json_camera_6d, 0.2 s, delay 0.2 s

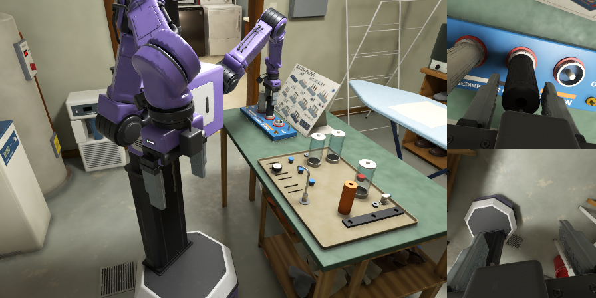R -78 62 519, 1 86 51, -58 42 -70, 94. L 255 -260 1594, 2 86 51, 39 47 -79, 56. Base. Camera 736, -1 -86 -51
{"right": {"position": [-0.078, 0.062, 0.519], "rotation": [0.818, 0.291, -0.497, -0.576, 0.424, -0.699], "gripper": 0.094}, "left": {"position": [0.255, -0.260, 1.594], "rotation": [0.920, -0.214, 0.329, 0.393, 0.468, -0.792], "gripper": 0.056}, "base": [0.000, 0.000, 0.000]}

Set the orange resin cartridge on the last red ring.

{"right": {"position": [-0.078, 0.062, 0.519], "rotation": [0.818, 0.291, -0.497, -0.576, 0.425, -0.699], "gripper": 0.094}, "left": {"position": [0.273, -0.314, 1.532], "rotation": [0.919, -0.215, 0.329, 0.393, 0.467, -0.792], "gripper": 0.056}, "base": [0.000, 0.000, 0.000]}
